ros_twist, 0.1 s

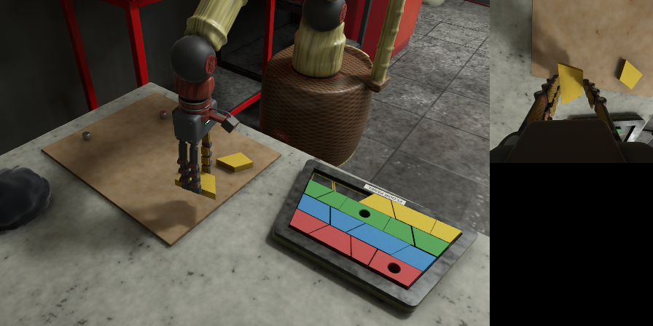R 676 102 106, 1 0 -100, -97 -25 -1, 50. Base. Camera 1138 609 709, -60 -49 -64, -65 76 2

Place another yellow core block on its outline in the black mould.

twist: {linear: {x: -0.070, y: 0.069, z: 0.006}, angular: {x: -0.03, y: 0.03, z: 0.75}}
gripper: {position: 0.044}
cmd_vel: {linear: {x: 0.000, y: 0.000}, angular: {z: 0.00}}
